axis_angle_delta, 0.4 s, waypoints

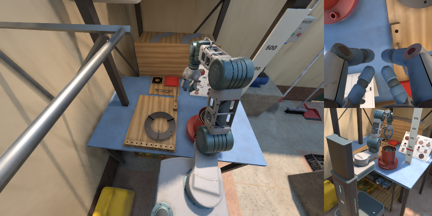R 605 62 267, -1 0 -100, 83 55 -1, 23, tips 0 -21 157, 21 0 157, 0 21 157, -21 0 157. Base. Head 7 53. Camera 14 172 794, 60 7 -79, 12 -99 0

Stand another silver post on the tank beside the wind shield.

position: 5.5 6.3 -5.3; rotation: 0.32 -0.94 0.07 0.7; gripper: 2.3; index: 0.0 0.0 0.0; middle: 0.0 0.0 0.0; ring: 0.1 0.0 0.0
